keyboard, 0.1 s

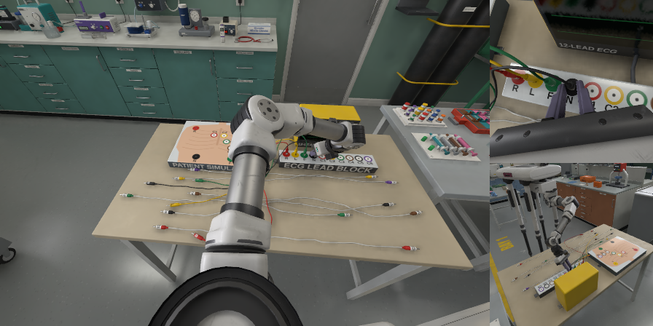R 295 581 591, -16 83 53, 95 -1 30, 19. Base. Camera 1467, 0 74 68, 100 0 0

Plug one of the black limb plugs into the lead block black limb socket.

> r2 s2 z7
